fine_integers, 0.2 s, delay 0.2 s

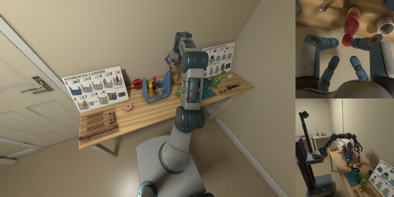R 749 -216 216, 36 -8 -93, 46 89 10, 45, tips 0 -32 157, 32 0 157, 0 32 157, -32 0 158. Base. Camera 13 149 733, 59 -11 -80, -19 -98 0
74929,-21563,21623,6753,26842,136,4471,0,-3184,15733,3151,0,15723,0,3187,15749,-3197,0,15767,0,0,0

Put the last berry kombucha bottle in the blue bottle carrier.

74736,-21436,20105,6758,26835,126,4486,0,-3123,15699,3121,0,15732,0,3198,15744,-3125,0,15775,1,0,1
